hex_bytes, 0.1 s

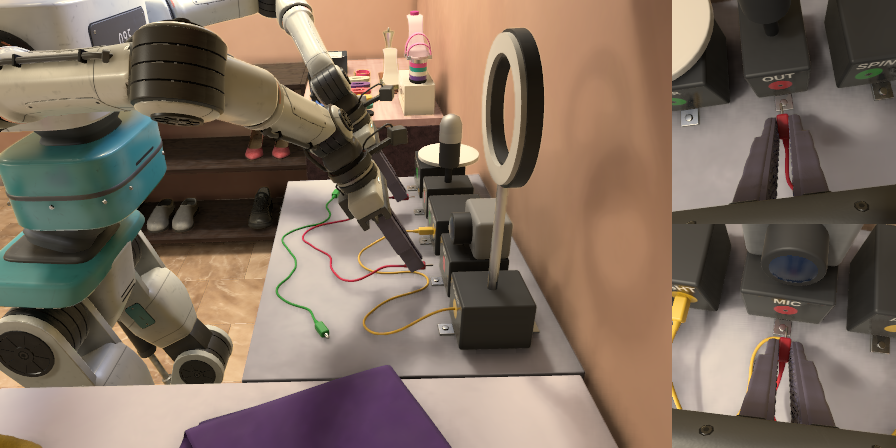R 103 479 761, 50 87 0, -2 1 -100, 12. L 107 480 1021, 50 87 -1, -1 0 -100, 12. Base. Camera 529, -2 47 88, 100 5 0

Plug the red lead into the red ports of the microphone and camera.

80E7F580C800800800FF28177FF80F800800800FFA800800800
